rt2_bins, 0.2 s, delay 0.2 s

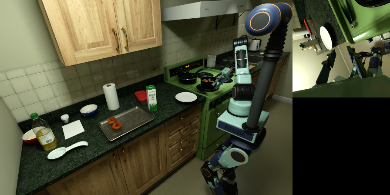R 338 -299 1023, 34 68 -64, -25 -59 -76, 46. Base. Camera -213 993 1626, 69 -55 -46, -66 -74 -10

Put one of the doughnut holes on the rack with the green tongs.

0 149 125 129 90 132 136 170 128 128 128
